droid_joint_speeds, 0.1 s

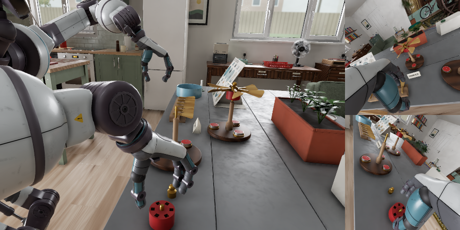R joints 126 85 -92 126 79 -52 18, 623 -343 77, 0 1 -100, 89 47 0, 80, tips 21 8 153, 34 108 154, 9 108 154. L joints -8 123 58 131 77 -71 79, 640 198 234, 0 0 -100, -100 -8 0, 52, tips 21 -21 153, 34 -94 155, 9 -94 155. Torso joints 286. Base. Camera 587 -752 406, 13 93 -34, 99 -12 3

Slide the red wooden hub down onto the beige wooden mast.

[0.00, 0.00, 0.00, 0.00, 0.00, 0.00, 0.00, 0.33, 0.000, 0.000, 0.000, 0.000, 0.000, 0.000, 0.000, 0.000, 0.000, 0.00, 0.00, 0.00, 0.00, 0.00, 0.00, 0.00, 0.56, 0.000, 0.000, 0.000, 0.000, 0.000, 0.000, 0.000, 0.000, 0.000, 0.000, 0.000, 0.000, 0.00]
